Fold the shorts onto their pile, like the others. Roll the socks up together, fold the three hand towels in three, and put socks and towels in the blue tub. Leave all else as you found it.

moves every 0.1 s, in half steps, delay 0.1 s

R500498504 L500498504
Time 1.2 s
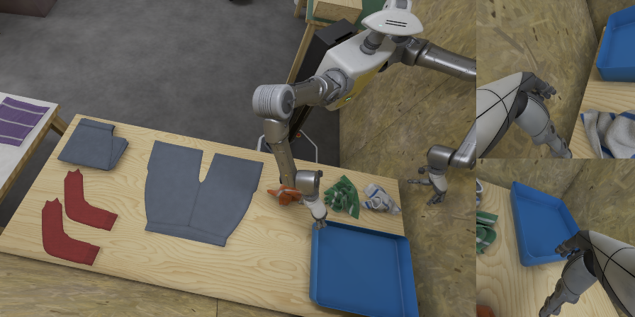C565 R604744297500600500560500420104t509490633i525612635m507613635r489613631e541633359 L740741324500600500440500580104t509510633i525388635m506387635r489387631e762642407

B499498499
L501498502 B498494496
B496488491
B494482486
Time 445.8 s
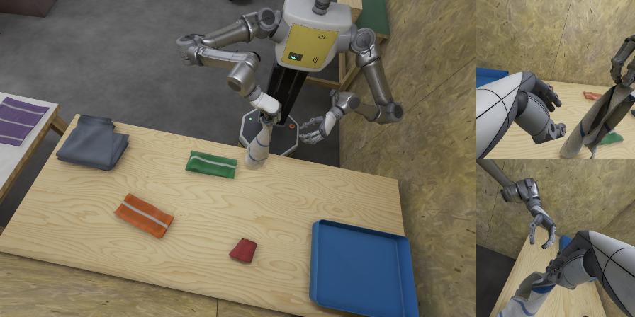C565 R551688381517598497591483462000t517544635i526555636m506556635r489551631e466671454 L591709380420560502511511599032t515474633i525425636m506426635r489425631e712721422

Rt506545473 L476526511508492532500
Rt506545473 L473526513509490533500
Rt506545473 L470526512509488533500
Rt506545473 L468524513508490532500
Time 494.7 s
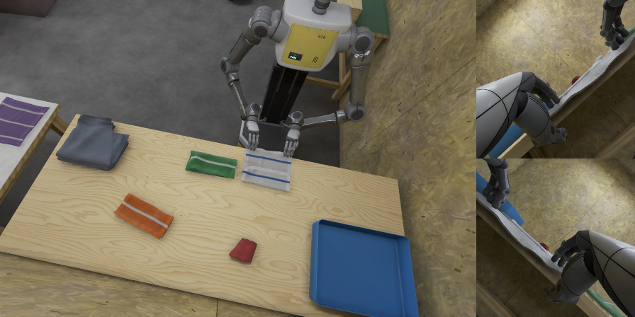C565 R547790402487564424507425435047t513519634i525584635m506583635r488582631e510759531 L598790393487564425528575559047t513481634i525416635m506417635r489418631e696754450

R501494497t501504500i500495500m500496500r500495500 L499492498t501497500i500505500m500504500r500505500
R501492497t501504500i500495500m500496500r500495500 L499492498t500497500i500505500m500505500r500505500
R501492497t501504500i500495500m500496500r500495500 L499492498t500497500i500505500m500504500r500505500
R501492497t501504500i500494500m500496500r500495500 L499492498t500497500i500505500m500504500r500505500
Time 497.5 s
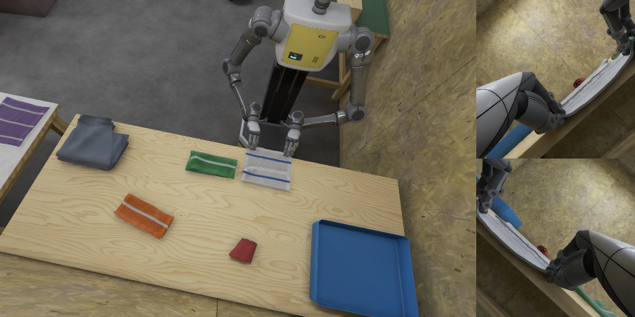C565 R547784398487564424507424435000t517542635i526555636m506557637r489551632e513761529 L596784390487564424528576559000t517461635i525447635m507444637r489448632e695753447

R500474496510502498500t507546472 L498474496508498498500t507453473e501492488
R498456492514502498500t507546473 L498456490514498498500t507453473
R497444484518500496500t507546473 L497446484520500495500t507453473
R497444475522500494500t507546473 L495446476522500496500t507453473
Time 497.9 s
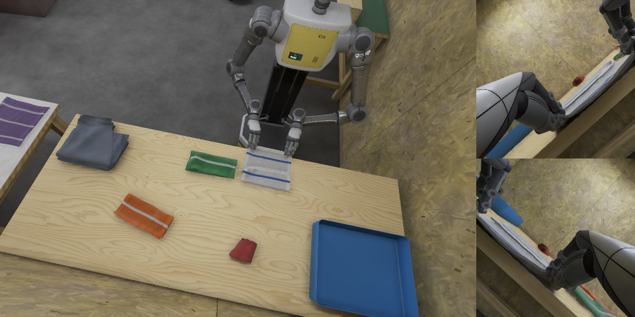C565 R547778397488570430505430429000t517542635i526555636m505556636r489551632e519762531 L596778388488570430529570565000t517460635i525447635m508444637r489448631e696751445

R495450467524500495500t507546473 L494448468522500496500t507453473
R493456461525500497500t507546473 L492452460522500496500t507453473e490476456
R493460457525500497500t507546473 L492456455524500495500t507453473e487470449
R493464452529500495500t507546473 L493462452529500495500t507453473e482468447
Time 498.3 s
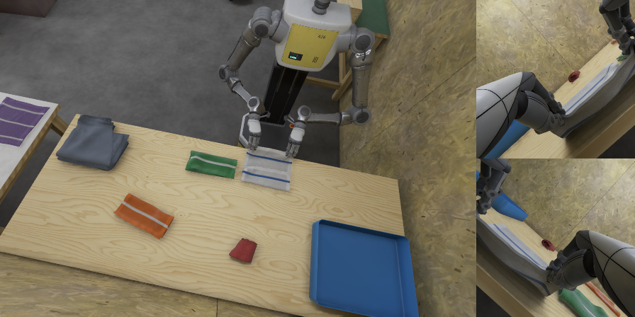C565 R546769390491582443503443418000t517542635i526555636m505555636r489551632e508760516 L594769381491582443531557576000t517461635i525447635m508445637r489448631e695748439

R491468449533500495500t507546473 L492468451531500494500t507452473e479466446
R492472446533500495500t507546473 L491474447532500494500t507452473e475462443
R491476444533500495500t507546473 L489478443532500494500t507452473e474458444
R491482443535502495500t507546473 L491482443532500494500t507452473e473456447
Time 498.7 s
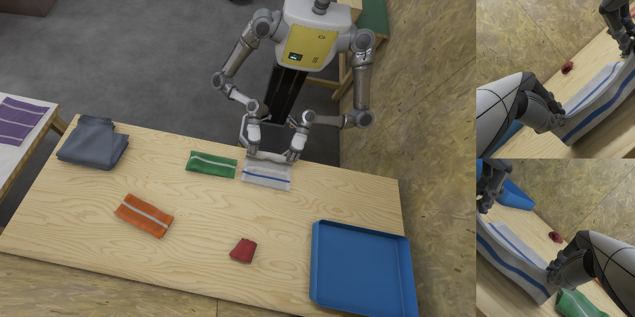C565 R544763379494593463501463407000t517542635i526555636m505555636r489551632e499755492 L592763370494593463533536587000t517461635i525448635m508445636r489449631e691740427

R490488441534502493500t507546473 L492488442532500494500t507452473e469454448
R490498441534500493500t507546473 L491498443533500495500t507452473e466456452
R491504443534500493500t507546473 L490504441535498495500t507452473
R491510443533500495500t507546473 L491510443535498495500t507452473i492525486
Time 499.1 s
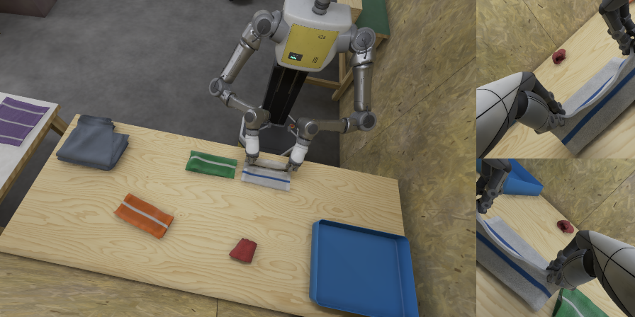C565 R541763365499600491500491400000t517543635i526555636m505555636r489551632e498744466 L590763357499600491534509594000t517461635i525448635m508445636r489449631e682729414

R491516444533500495500t507546473 L492514446535500495500t507452473
R491520449534500493500t507545473 L492520451533500495500t507452473
R494522454534500493500t507545473i492472485 L493524452532500494500t507452473
R493528457533500495500t507545473 L493530457532500494500t507452473
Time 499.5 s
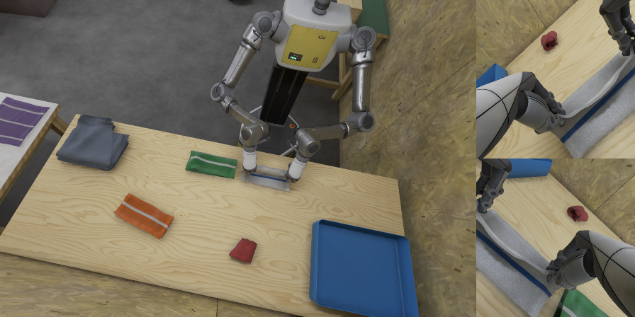C565 R540767356503599514500514401000t517543635i526555636m505555635r489551632e501737454 L588767348503599514533486593000t517461635i525448635m508445636r489449631e675723409

R493534461531500494500t506545473 L496534462531500496500t507452473
R496530473524500495500t506544473 L498530472525500497500t507452473
R499520485516500497500t506544474 L499522485518500496500t507452473
R500508496509502500500t506544474 L500508496t507452473
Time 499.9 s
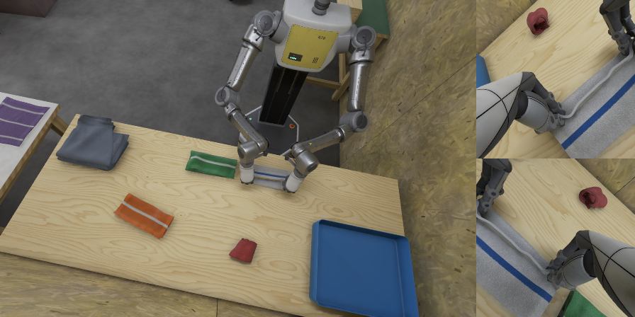C565 R539774349507593535502535406000t517544634i526556636m505555635r489551632e508729440 L587774341506593535533465588000t516461635i525449635m508446636r489448631e662716404

Rt506544474 Lt507451473
R502498504498500501500t506544474 L502496504498498501500t507451472
Rt506544474 Lt507451472
Rt506544474 Lt507451472
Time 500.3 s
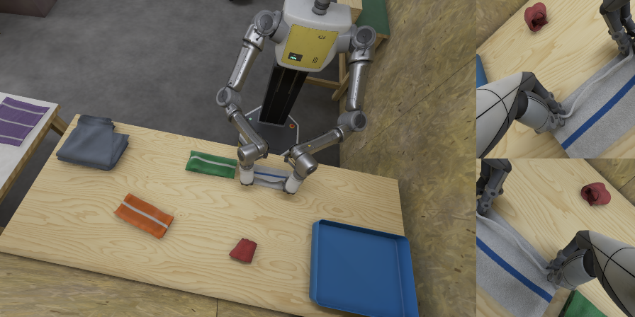C565 R539775349507593537501537407000t518544634i526556636m505555635r489551632e509728438 L587775341506593537532463587000t516461635i525449635m508446636r489449631e660716404

Rt506544474 Lt507451472
R500498500t505539478i493475488m500489494r500503500 L500500500t506456477i493521489m497514493r500498500
R501498497502500499500t501518491i498495497m501502497r500512501 L501500497502502499500t502477490i498504497m498500497r500491500
R501498493t498491499i500512500m502514500r500517500 L501500493t499503498i501482502m498484500r500480500
R499500489503500501500t497480500i500518499m502520500r500520501 L499500489504500500500t498513499i501477501m498480500
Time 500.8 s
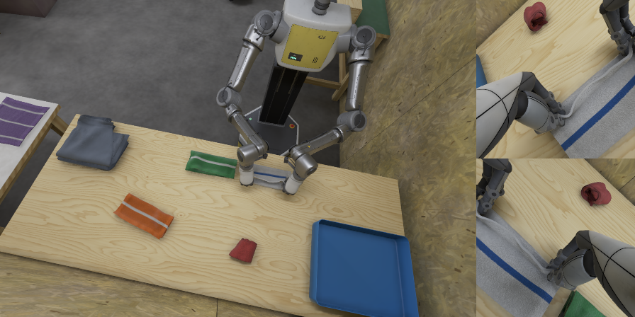C565 R539775348507592538501538407000t518545634i526559637m505558635r489558632e510728438 L587775340507592537532462587000t517460635i525447635m508443635r489443631e659715403

R499500489503500501500t496476501i499520499m501519501r500511499 L499502489504500500500t497518500i499477499m498481499r500490499
R500498491503500501500t497485501i499512499m500511500r500509499 L498500492503500501500t498514501i499487499m499490500r500491500
R500498496t499496500i499503499m500503500 Lt499505501i499496500m500497500r500494500
Rm500499500 L503498501500500500500
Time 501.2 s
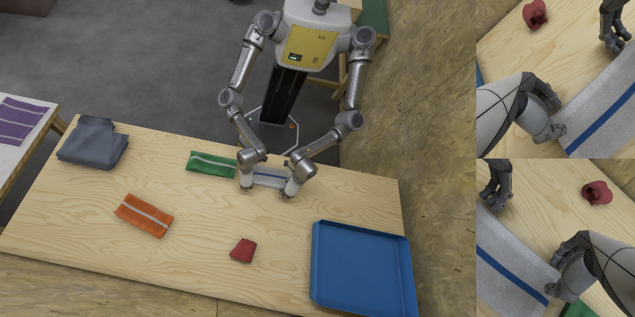C565 R538775346507591540501540408037t514524634i525578635m507578635r489575631e512725435 L586775337507591540533460586037t514476634i525422635m506423635r489425631e655713403

R501498502500500500500i500499500 L504498503t500499500i500502500
hold
L501498502
hold
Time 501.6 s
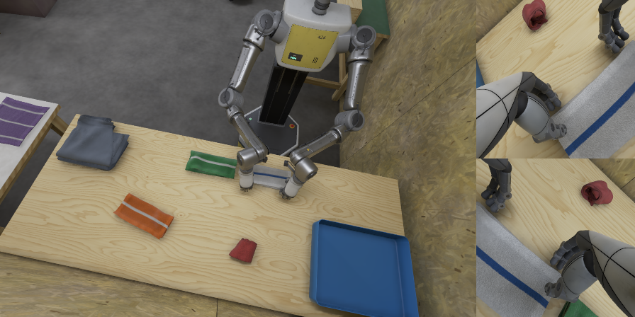C565 R538775346507591540501540408035t514525634i525577635m507576635r489576631e512725435 L587776337507591540533460586035t514475634i525424635m507424635r489424631e655713403

hold
R500496487496500500500 L500496487496500502500
R498494472491498500500 L498494472490502502500
R497488470483492501500 L495488471483506506500
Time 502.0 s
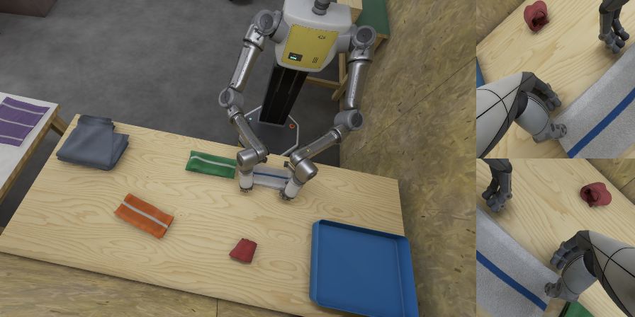C565 R538775343507592538502538408035t514525634i525577635m507576635r489576631e513725434 L586775335507592538533462586035t514475634i525424635m507424635r489423631e654713402

R498478477474488501500 L496478478477512508500
R499462489471484500500 L499462487474516510500e540500496
R498448501473480499500 L504448498474520510500
R495440509475476499500 L510440506477524508500
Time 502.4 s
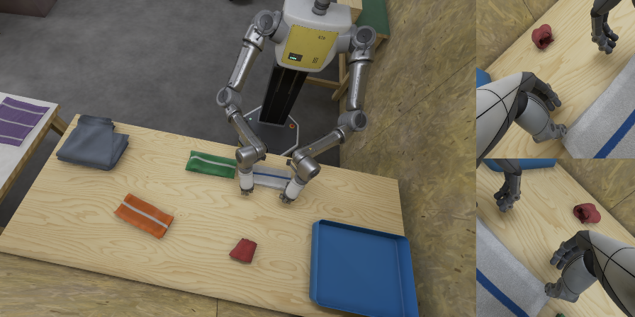C565 R537770338503597522511522403035t514525634i525577635m507576635r489576631e510725436 L585770330504597522543478588035t514475634i525424635m507424635r489423631e658712402

R490438516479474499500 L517436512482526509500
R484434523485474501500 L524434518486526507500
R481430529487476500500 L532430520487524506500
R478428533488478499500 L534428521489522505500
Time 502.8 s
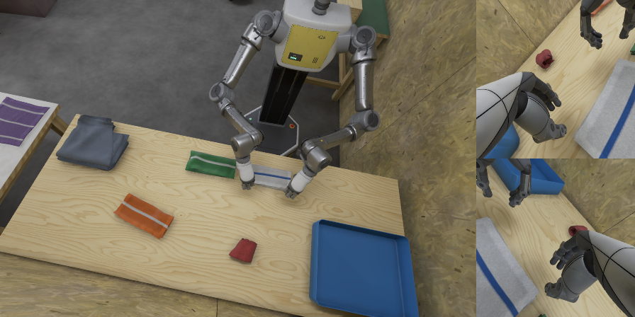C565 R534757341501600508529507405035t514525634i525577635m507576635r489576631e500725442 L589757331502600508560493580035t514475634i525424635m507424635r489423631e672711402

R478430533491480500500 L535430523491520504500
R481442529493484499500 L529444519494516501500
R485458520496490500500 L522460514496510502500
R492478511 L511478508
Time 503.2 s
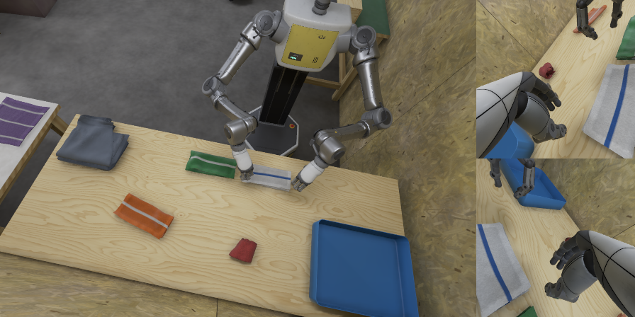C565 R529743347500600500542500409035t514525634i525577635m507576635r489576631e490721447 L595743335500600500570500571035t514475634i525424635m507424635r489423631e686707402

R499492503500498500500 L504492503500502500500
R501498502
hold
L502498504
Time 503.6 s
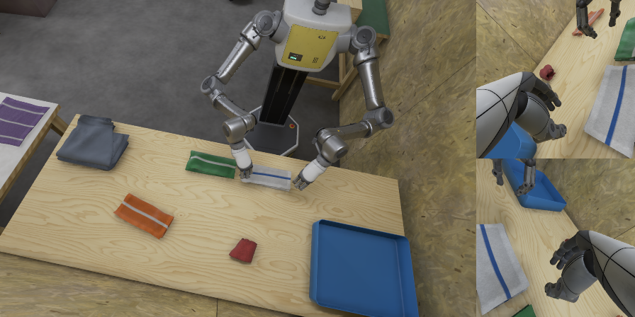C565 R529742347500600500543500410035t514525634i525577635m507576635r489576631e489721447 L596742335500600500571500571035t514475634i525424635m507424635r489423631e686707402

hold
L502498504
L502498504
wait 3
B503499500
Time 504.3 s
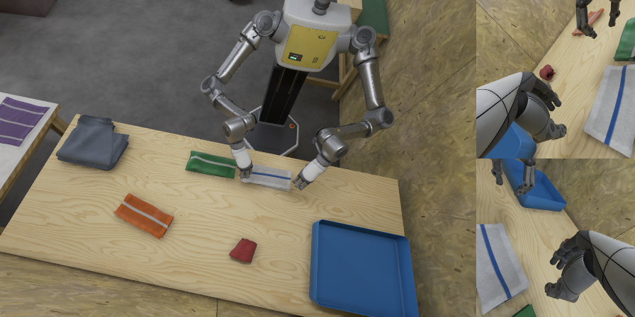C565 R529742347500600500543500410035t514525634i525577635m507576635r489576631e489721447 L596742336500600500571500571035t514475634i525424635m507424635r489423631e687707402

B509497500
B515495500
L499502498 B521493500
B527491500
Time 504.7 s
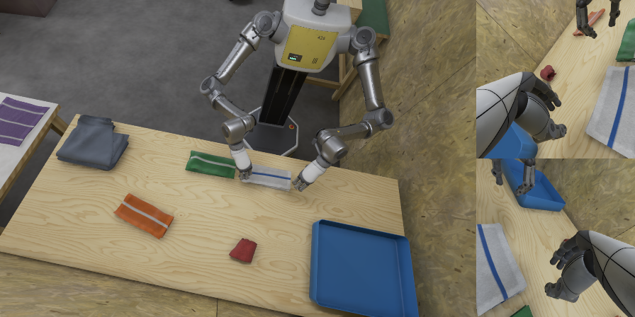C565 R528742345500600500543500410035t514525634i525577635m507576635r489576631e488721444 L595742333500600500571500571035t514475634i525424635m507424635r489423631e685707399

B533489500
B538488500
B541486500
B545485500
